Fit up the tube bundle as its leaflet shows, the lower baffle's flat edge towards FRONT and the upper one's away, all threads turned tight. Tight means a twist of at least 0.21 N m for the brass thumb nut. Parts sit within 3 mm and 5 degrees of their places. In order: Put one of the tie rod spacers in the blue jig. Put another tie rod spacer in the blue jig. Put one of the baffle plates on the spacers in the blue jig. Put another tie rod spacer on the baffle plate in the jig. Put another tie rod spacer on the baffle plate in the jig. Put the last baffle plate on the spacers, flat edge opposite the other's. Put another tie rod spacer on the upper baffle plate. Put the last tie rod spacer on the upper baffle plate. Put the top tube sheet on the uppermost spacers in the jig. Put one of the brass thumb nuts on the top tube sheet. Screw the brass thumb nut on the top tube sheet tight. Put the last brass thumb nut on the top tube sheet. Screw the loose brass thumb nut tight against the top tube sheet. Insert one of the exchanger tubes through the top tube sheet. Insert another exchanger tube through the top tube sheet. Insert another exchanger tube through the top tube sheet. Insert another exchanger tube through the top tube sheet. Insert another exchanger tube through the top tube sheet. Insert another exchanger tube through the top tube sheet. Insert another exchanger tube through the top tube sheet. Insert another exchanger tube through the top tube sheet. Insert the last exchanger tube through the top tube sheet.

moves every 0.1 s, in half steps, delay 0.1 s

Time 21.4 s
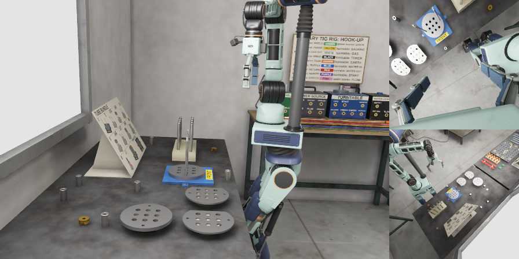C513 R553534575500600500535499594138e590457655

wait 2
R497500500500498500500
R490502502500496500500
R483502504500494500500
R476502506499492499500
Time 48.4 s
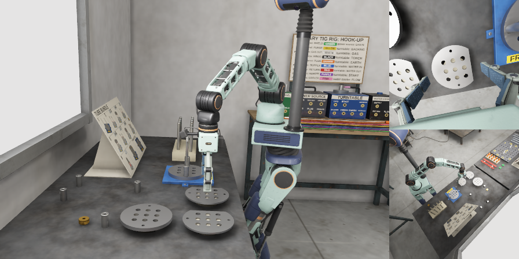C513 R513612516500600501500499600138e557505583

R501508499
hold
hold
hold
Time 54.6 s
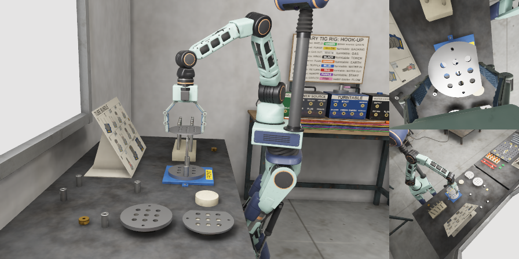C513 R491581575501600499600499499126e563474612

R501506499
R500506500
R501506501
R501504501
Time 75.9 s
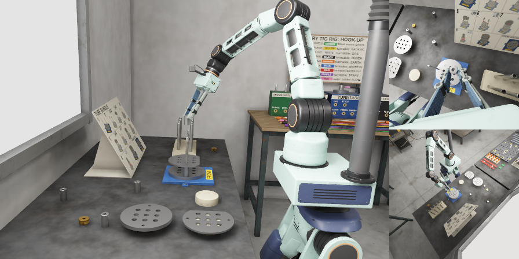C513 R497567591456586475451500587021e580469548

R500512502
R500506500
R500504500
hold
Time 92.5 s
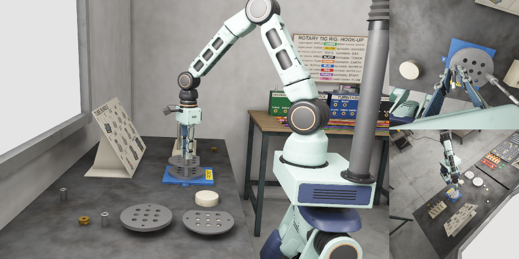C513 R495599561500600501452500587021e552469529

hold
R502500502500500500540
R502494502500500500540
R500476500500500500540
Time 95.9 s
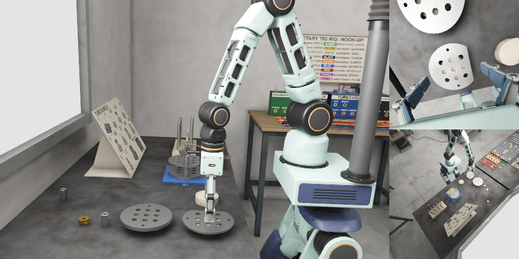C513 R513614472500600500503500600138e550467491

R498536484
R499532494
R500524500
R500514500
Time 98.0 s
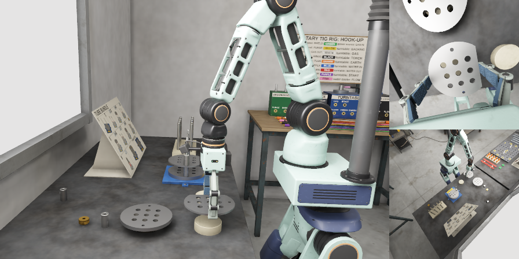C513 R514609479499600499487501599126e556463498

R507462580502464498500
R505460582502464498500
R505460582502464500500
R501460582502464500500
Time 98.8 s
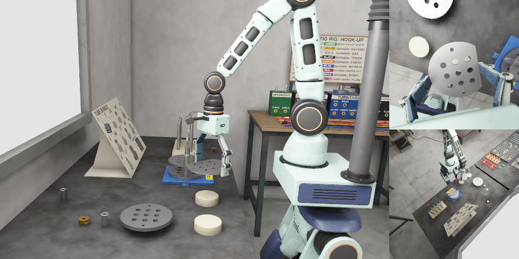C513 R515593515500600499437501577126e574458507

R488458586502464500500
R484458586502464502500
R482460587502464502500
R478458589502464500500
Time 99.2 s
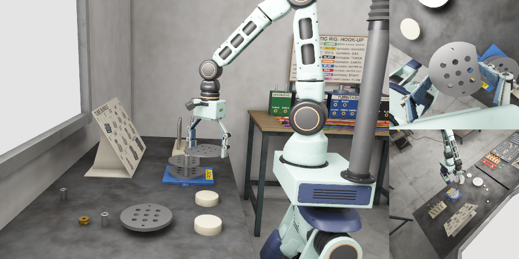C513 R512585534500600499418501557126e576458509

R476458589502464500500
R474460588502464500500
R472460588502464502500
R468460588502466502500
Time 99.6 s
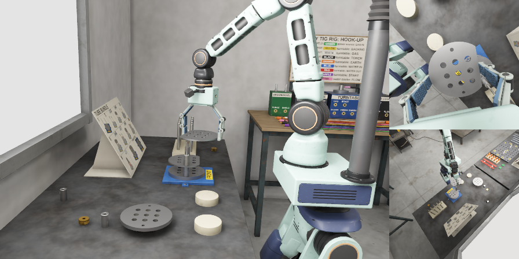C513 R506576553501600500405501532126e571460515

R468462586502466500500
R470468576500466500500e475514541
R477480559500468502500
R483502546502476502500
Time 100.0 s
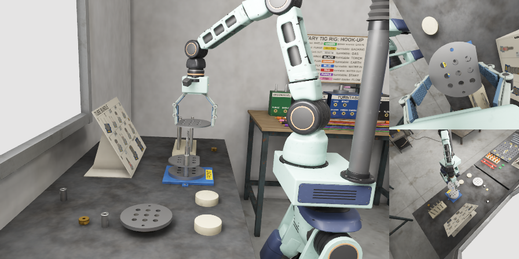C513 R500570570501600499400501508126e565462523

R482526540502488502500
R485536530
R494532517
R500520504
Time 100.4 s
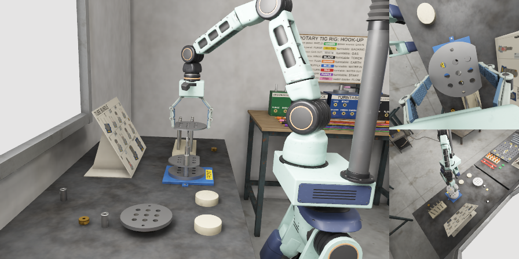C513 R497577576501600500400501502126e560466529

R502512498
R500506500
R500502500
R500500500
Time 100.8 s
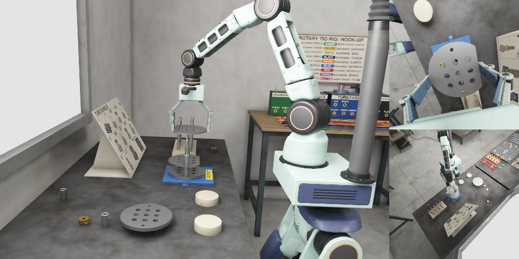C513 R497580576501600500400501502126e559466529

hold
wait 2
R502498498
R502502498
R502506498
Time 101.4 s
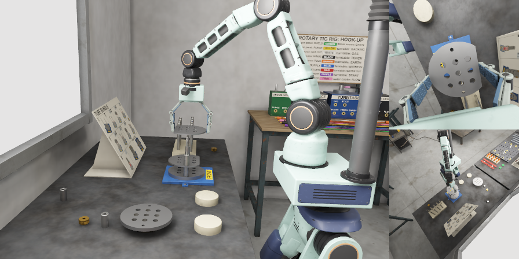C513 R498580576501600500400501503126e559466530

R500506500
R500506500
R500506500
R502504498
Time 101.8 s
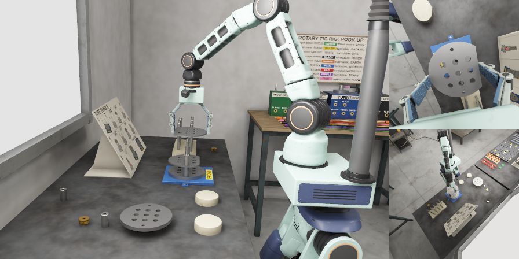C513 R498583576501600500400501503126e558467530

hold
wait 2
R500496500500500500500
R500502500
R500526502
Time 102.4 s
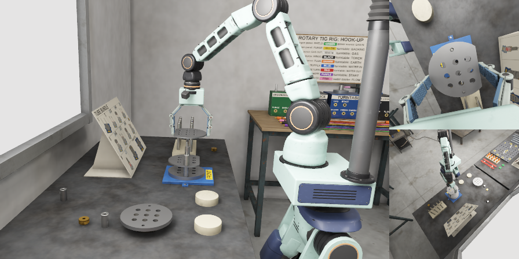C513 R498583576501600500400501502126e558467530

R500548502
R502542500
R502518500
R500500500
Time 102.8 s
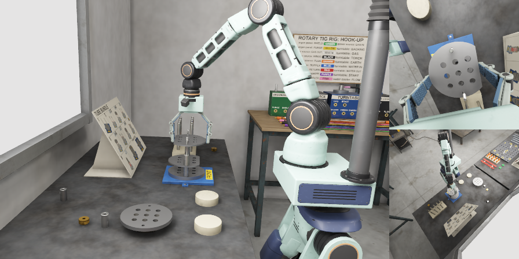C513 R498592576501600500400501502126e555469533

hold
hold
R502516500498500500500
R500534500496500500500
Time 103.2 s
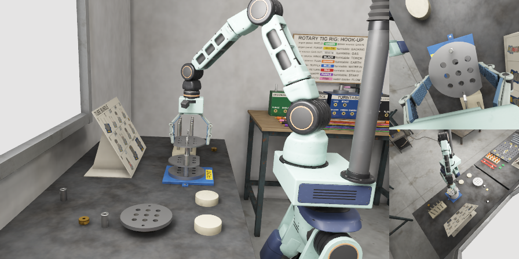C513 R498592576501600500400501502126e554470534

R500538502496500500500
R500526502
R500514502498500502500
R500508502
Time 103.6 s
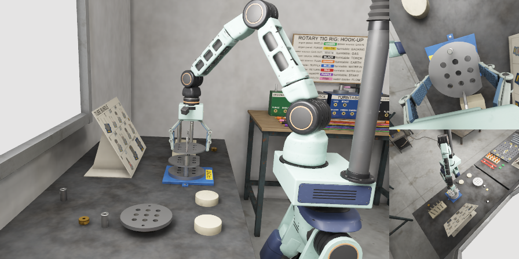C513 R498600576500600497400500502126e551472537

R500502500
hold
hold
R502500502502500500512
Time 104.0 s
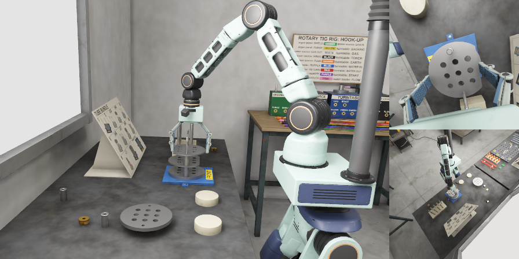C513 R497601576500600497400500502126e551473538

R502498502
hold
R500500498
R500490496
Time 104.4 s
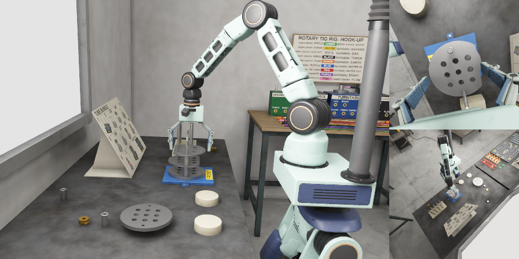C513 R498601576500600498400500502138e551472537

R498468496
R492460485500502500500
R480468466500508500500
R467484443500512498500
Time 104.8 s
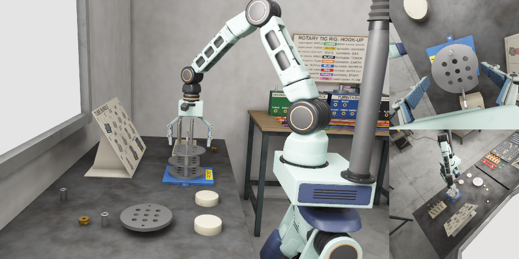C513 R496594573500600498400500504138e553470533

R457498426500516498500
R454508417500518500500
R452512413500520500500
R450512413500520500500
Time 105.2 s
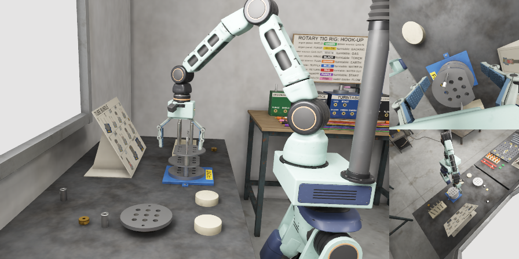C513 R486595555500600498402501518138e549470527

R448512413500518500500
R450512413500518500500
R450512413500520500500
R450510413500520502500
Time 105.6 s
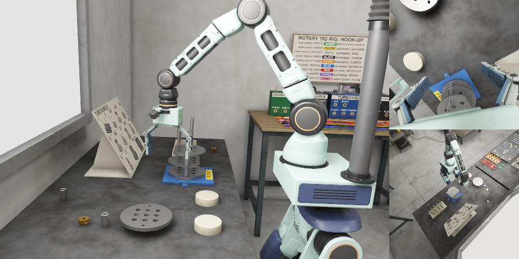C513 R474597536500600499405501532138e542472520

R450512411498518502500
R450510411498518500500
R450512413500518500500
R448512411500518500500
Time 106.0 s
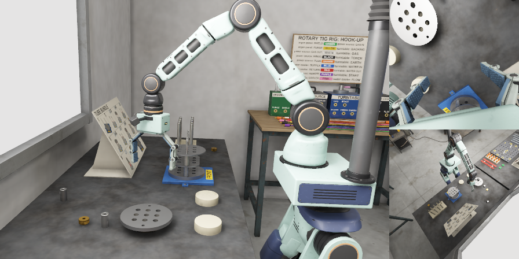C513 R464600517500600499411501545138e534476512

R448512411500520502500
R450510413500520502500
R450510411500518500500
R450512411500518500500
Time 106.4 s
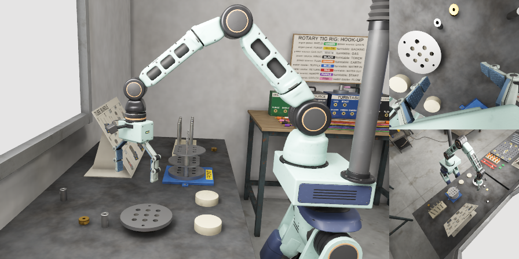C513 R452602498501600500419501558138e526483502

R448512411500518502500
R450510417500518502500
R455510425500518502500
R465510438500514500500
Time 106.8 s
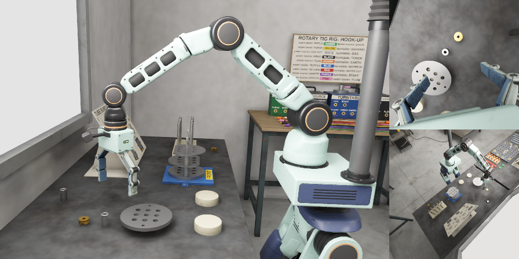C513 R442605480500600500428500569138e518492492

R477512456498508500500
R488512479498504502500
R493510495
hold
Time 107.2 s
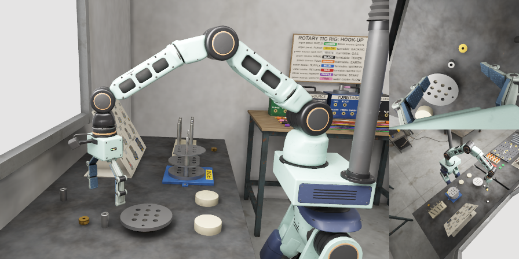C513 R438607474500600500431500572138e516496489

R500502500
hold
hold
hold
R499514492500500500460
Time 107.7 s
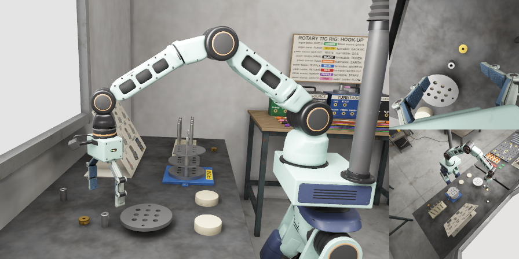C513 R438607474500600500430500572138e516496489

R500526484500500500460e492516483
R500536484500500500460
R499536492500500500460
R500530498500500500460
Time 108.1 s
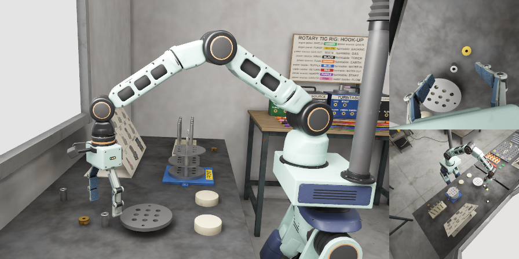C513 R438614471500600500431500572102e514500486

R500520500500500500460
R500514500500500500460
R500508500500500500471
hold
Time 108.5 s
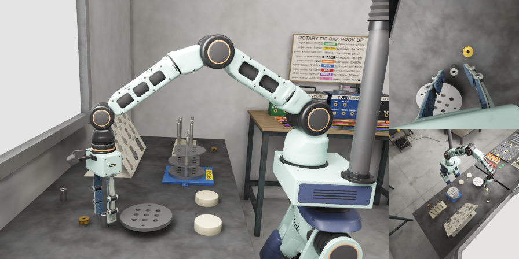C513 R438618471500600500431500572044e513502486

hold
R500500500
hold
R500500500500500500460
R500500500500500500460
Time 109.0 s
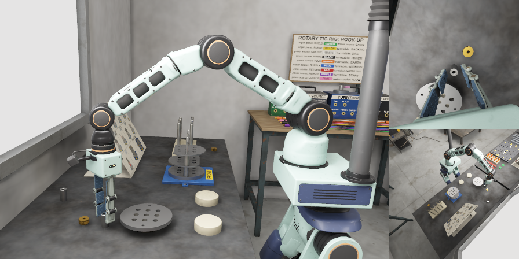C513 R438618471500600500431500572038e513502486

R500500500500500500462
hold
hold
hold
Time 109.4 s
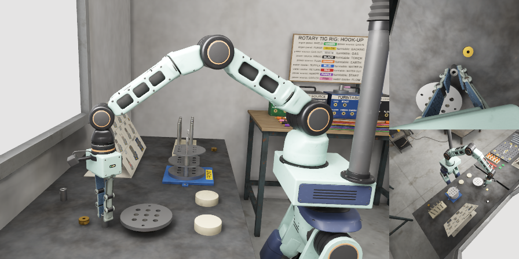C513 R438618471500600500431500572021e513502486

R500496500
R502476504
R505454511
R518444538
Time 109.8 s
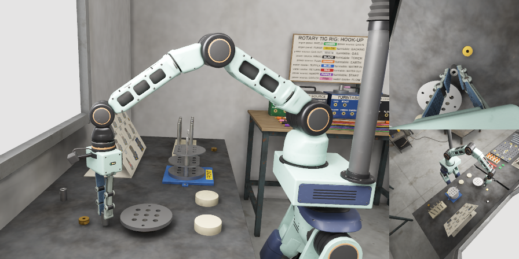C513 R439613472500600500430500572021e515499487

R532446569
R540452588
R543460592
R545464594
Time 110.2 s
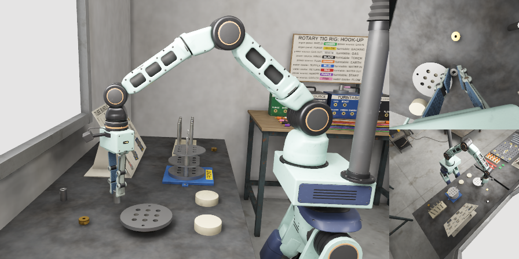C513 R447603489499600500430500572021e523486496

R545464594
R545462594
R545464592
R545464592
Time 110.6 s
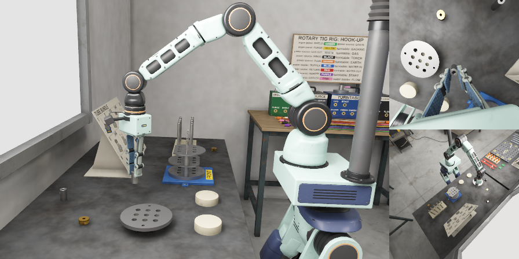C513 R456595509500600500430500572021e532477505

R543462594
R543462592
R543464592502500500500
R545464592
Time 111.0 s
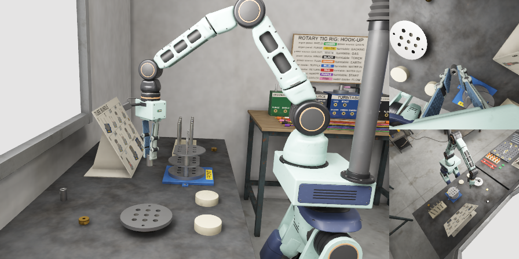C513 R466587530500600500430500572021e541471512

R545462594
R543464594
R543464594
R543464592
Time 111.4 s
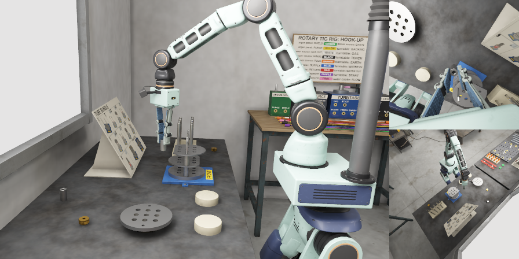C513 R476579550500600500430500572021e548468518

R543462592
R543462592
R543464592
R543462594
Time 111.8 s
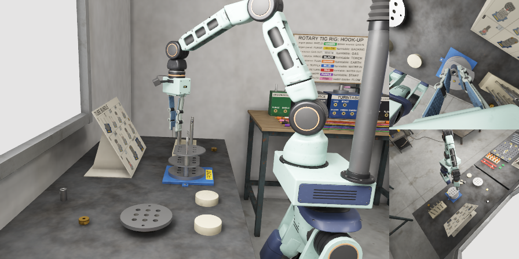C513 R485571570500600500430500572021e553467523

R543464592
R538472582
R532484571
R521502546
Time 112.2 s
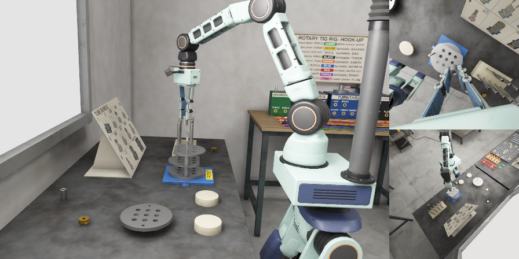C513 R494565588500600500430500572021e555468529

R511516523
R503518508
R502512502
R500506500
